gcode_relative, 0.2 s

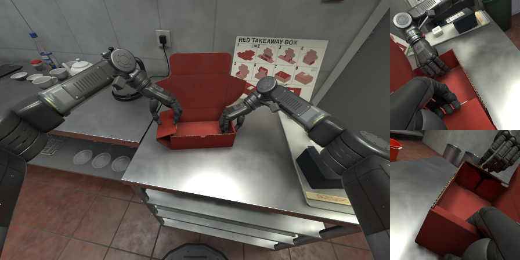R 568 -136 818, -20 13 -97, -6 99 14, 3, tips 16 35 123, 23 53 126, 4 53 125, -12 55 120, -28 55 109. L 541 105 910, -22 -5 -98, -8 100 -4, 40, tips 15 -19 124, 22 -74 125, 4 -74 125, -13 -75 121, -27 -77 109. Base. Head 0 38. Camera 151 1 1277, 69 0 -73, 1 -100 0

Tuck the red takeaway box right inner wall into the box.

T1 G91 G1 X0.5 Y-0.6 Z-0.4 A0.0 B0.0 C0.0 S0.0
T2 G91 G1 X0.0 Y0.0 Z0.0 A0.2 B0.4 C-0.4 S39.7
